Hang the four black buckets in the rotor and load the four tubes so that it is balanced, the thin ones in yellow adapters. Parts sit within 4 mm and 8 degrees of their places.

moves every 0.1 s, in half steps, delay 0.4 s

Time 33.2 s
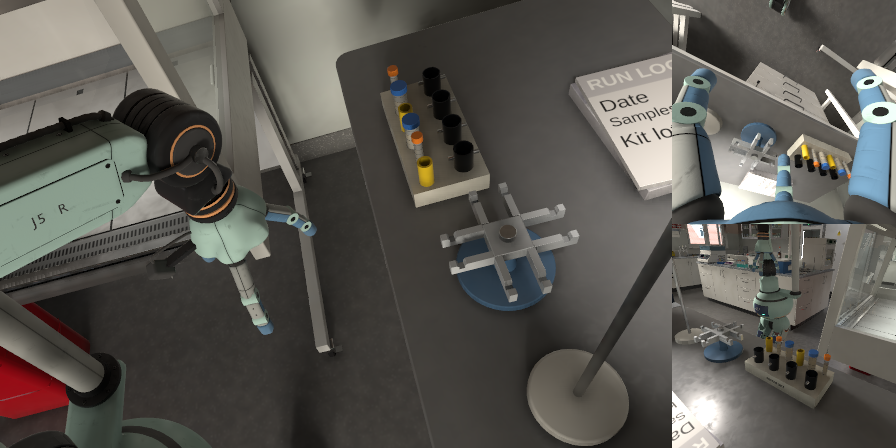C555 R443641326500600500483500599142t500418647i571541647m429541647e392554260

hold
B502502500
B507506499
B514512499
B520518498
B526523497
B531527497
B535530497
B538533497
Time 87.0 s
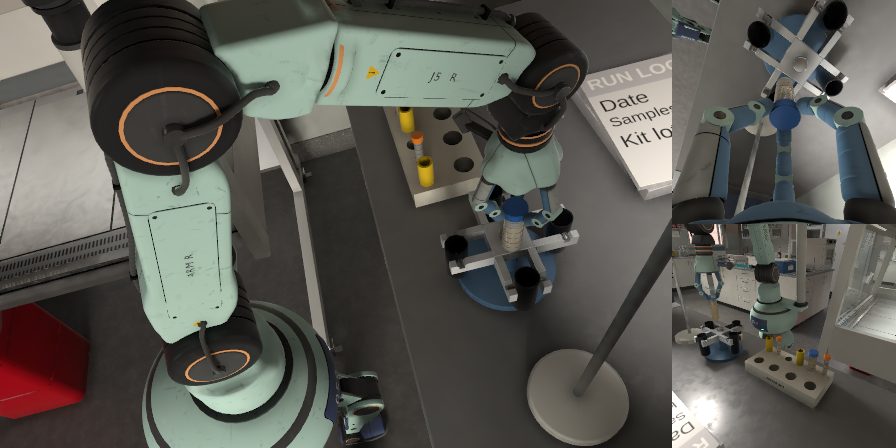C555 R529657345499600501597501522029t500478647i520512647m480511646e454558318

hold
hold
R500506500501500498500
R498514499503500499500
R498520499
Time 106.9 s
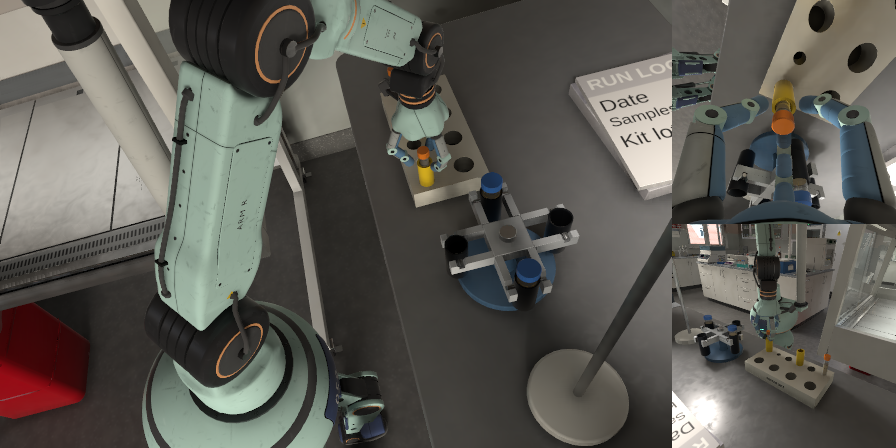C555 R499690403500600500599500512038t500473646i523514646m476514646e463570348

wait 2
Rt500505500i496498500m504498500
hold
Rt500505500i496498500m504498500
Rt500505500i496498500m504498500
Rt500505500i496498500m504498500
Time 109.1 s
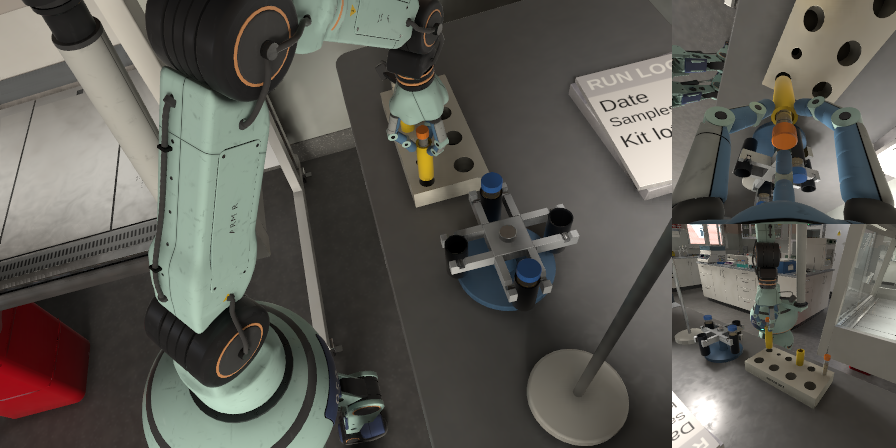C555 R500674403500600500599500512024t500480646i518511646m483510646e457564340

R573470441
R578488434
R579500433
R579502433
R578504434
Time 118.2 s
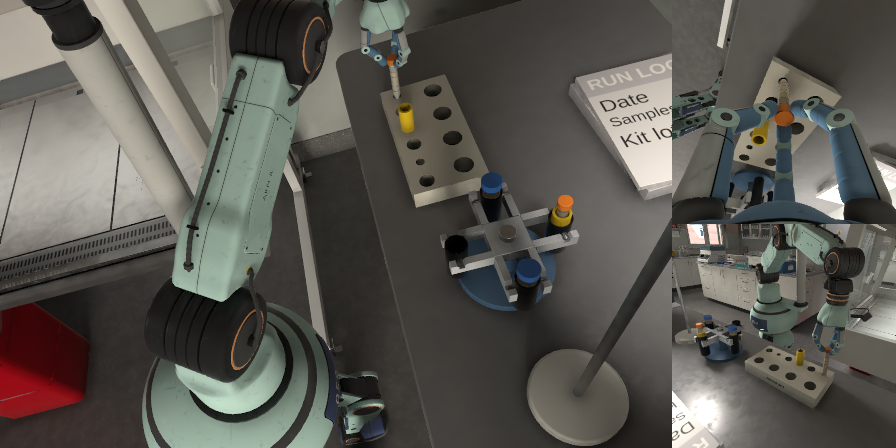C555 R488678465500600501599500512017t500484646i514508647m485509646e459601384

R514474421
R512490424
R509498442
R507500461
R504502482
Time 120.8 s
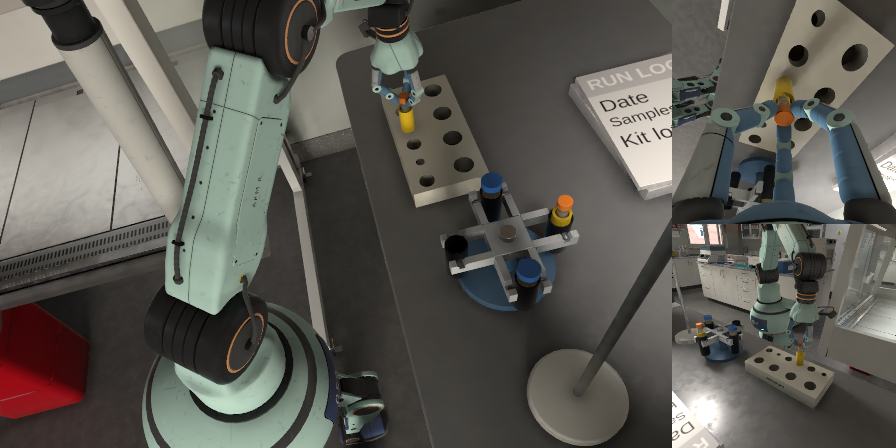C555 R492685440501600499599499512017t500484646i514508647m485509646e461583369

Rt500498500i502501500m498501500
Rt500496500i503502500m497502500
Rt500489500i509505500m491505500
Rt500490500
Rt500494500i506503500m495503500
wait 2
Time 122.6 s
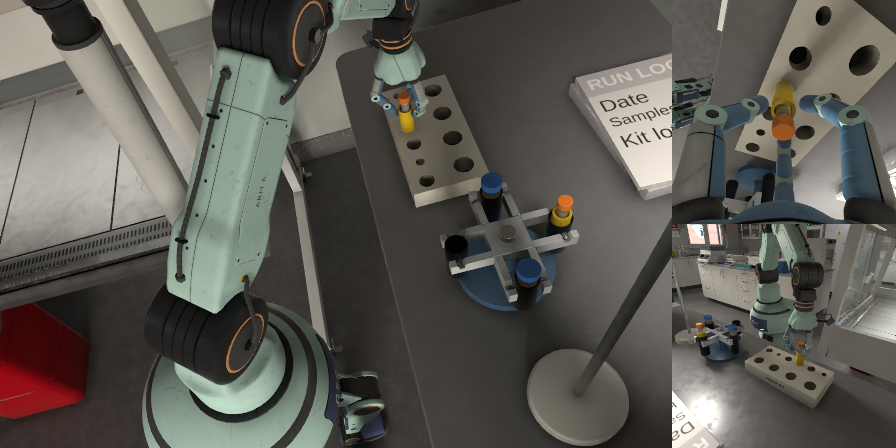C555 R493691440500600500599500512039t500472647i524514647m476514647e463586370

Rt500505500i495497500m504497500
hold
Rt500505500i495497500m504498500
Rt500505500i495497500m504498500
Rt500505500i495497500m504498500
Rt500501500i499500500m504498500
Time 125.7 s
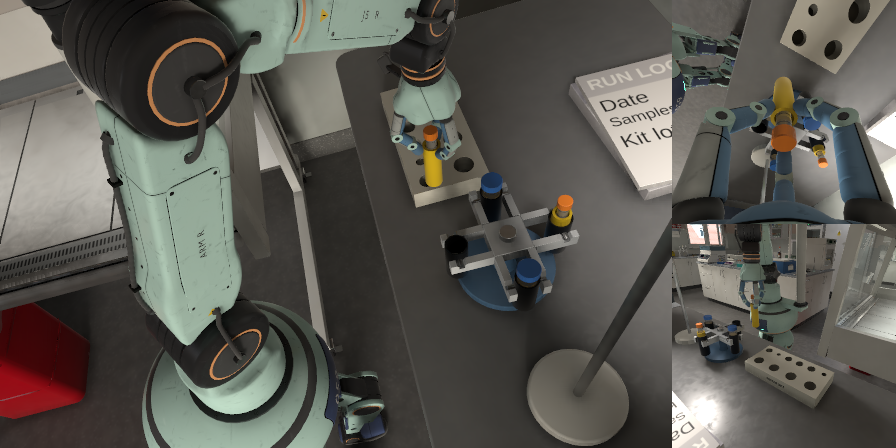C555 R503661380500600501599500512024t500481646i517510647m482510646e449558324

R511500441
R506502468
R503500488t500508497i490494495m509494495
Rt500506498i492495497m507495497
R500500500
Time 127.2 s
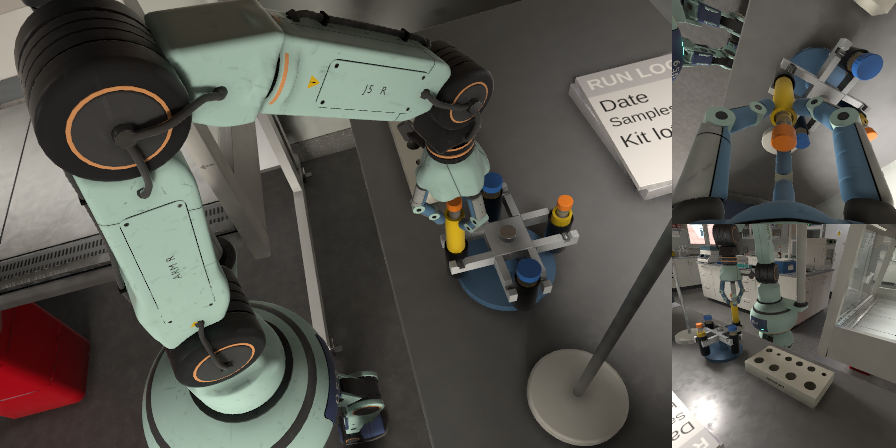C555 R508666354500600500599500512024t500480647i517510647m482510646e445556316

R500548500t500509496i489493495m510494495
R498534499t500510496m511494495
R500526500t500508497i490494496m509494496
R500516500t500507497i492495496m507495496
Rm507495497
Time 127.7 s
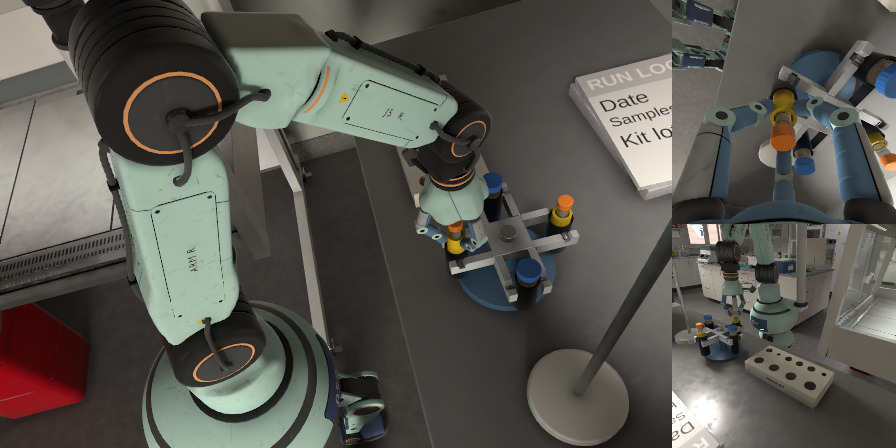C555 R508680354501600500599499512024t500480647i517510647m482510646e452558320

hold
Rt500508497i490494496m509494496
Rt500509496i489493495m510494495
Rt500504499i495496498m505497498
R500500500t500499500i500500501m499500500
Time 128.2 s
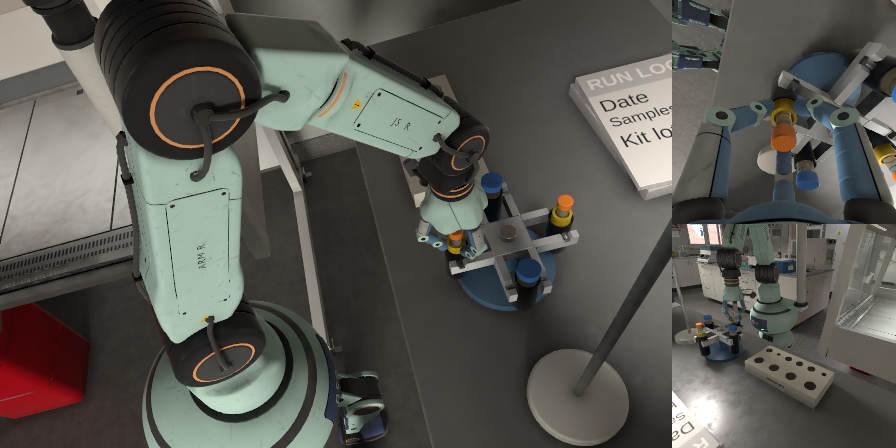C555 R508685354501600500599499512024t500480647i517510647m482510646e456559322

R500492500t500498500i502501500m498501500
R500476500t500496500i504502500m496502500
R500452500t500490500i509505499m491505500
R500428500t500479500i519511500m482511500
R496414498t500480500i518511500m483510500
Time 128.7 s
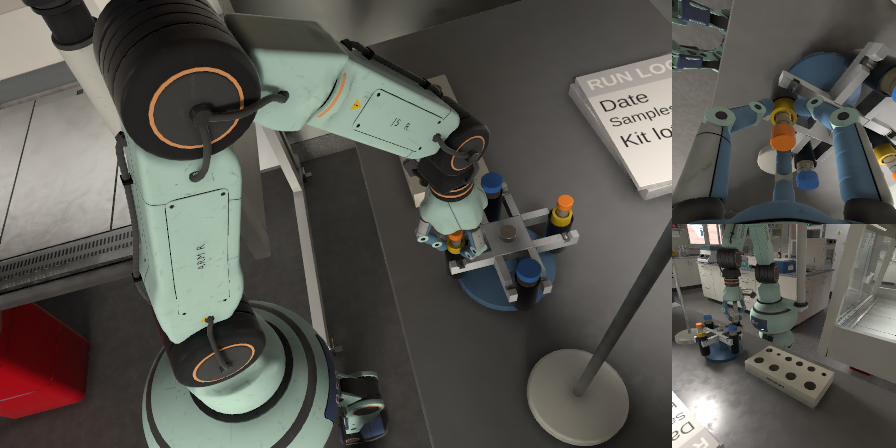C555 R508685354501600500599499512026t500479647i518510647m481511647e456559322

R485410493t500487499
R468424483
R449440472
R445458471
R457474478
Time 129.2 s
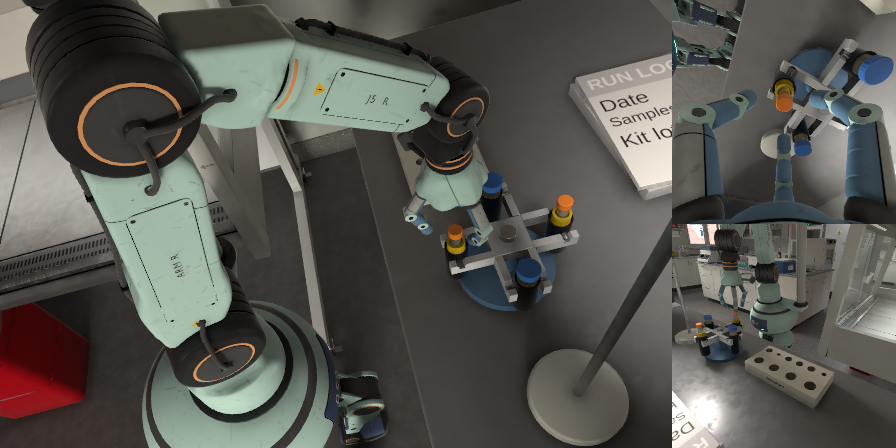C555 R507667354501600500599499512068t500457647i536521647m464521647e446556317

R475486487
R491496496
R498500499
hold
hold
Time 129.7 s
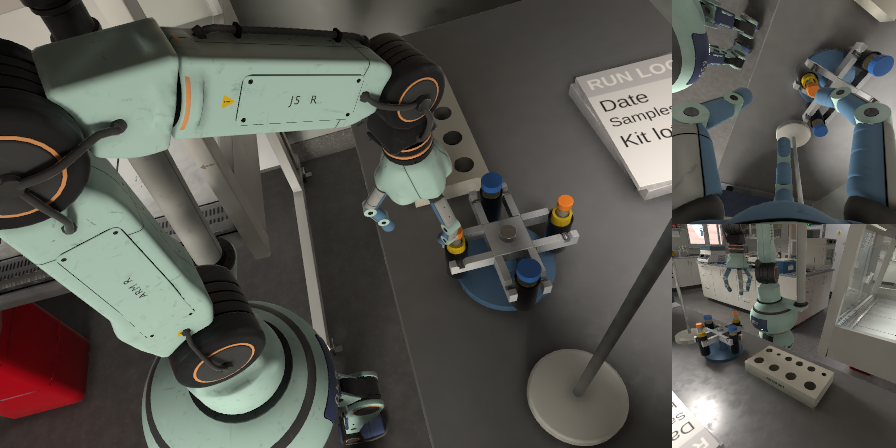C555 R495654347501600501599499512075t500454646i539523647m461522647e427553306

hold
hold
hold
hold
hold
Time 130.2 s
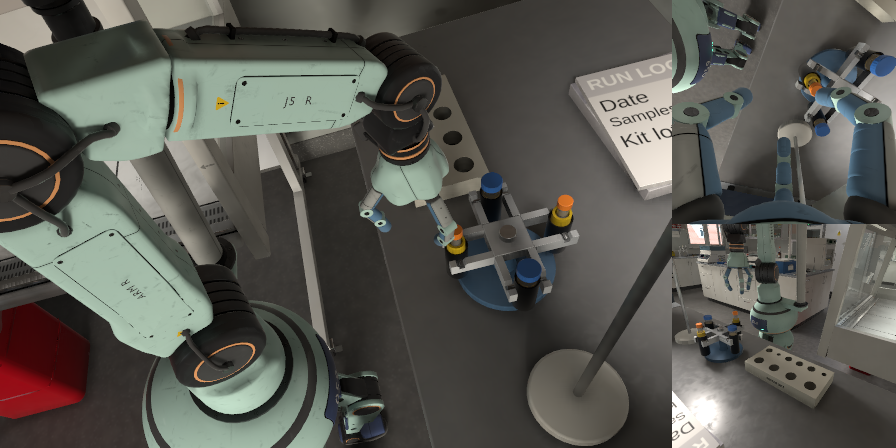C555 R495654347501600500599499512075t500454646i539523647m461522647e427553306

hold
hold
hold
hold
hold
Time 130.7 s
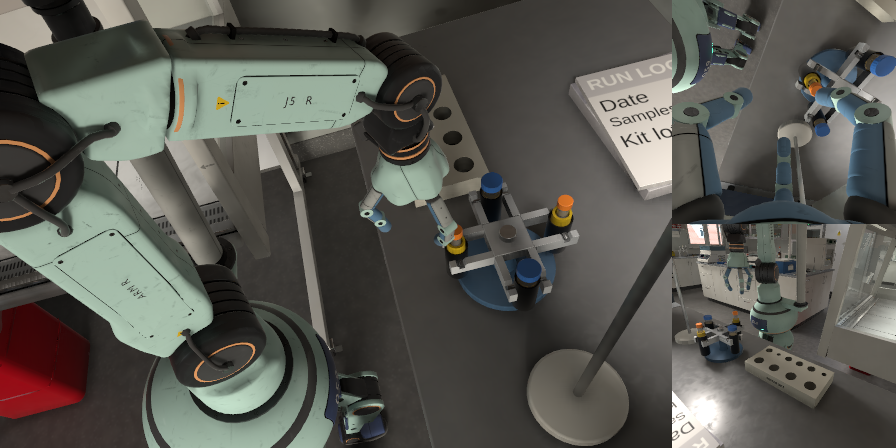C555 R495654347501600500599499512075t500454646i539523647m461522647e427553306

done
